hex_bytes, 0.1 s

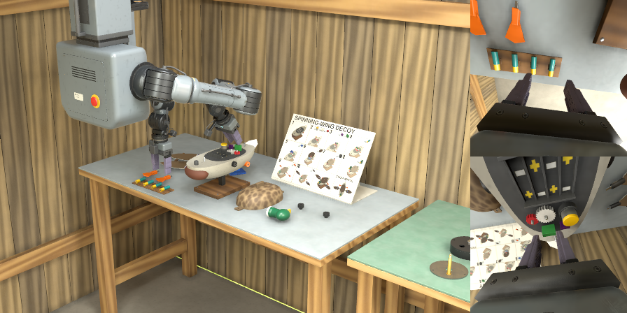R -11 939 2842, 37 84 41, -74 0 67, 33. L -316 1041 2778, 0 100 0, 72 0 -69, 65. Base. Camera 1941, 0 34 94, 100 1 0

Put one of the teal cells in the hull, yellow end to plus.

7F479D7C4800800800A6B80580C8178007FF6484EB800800800
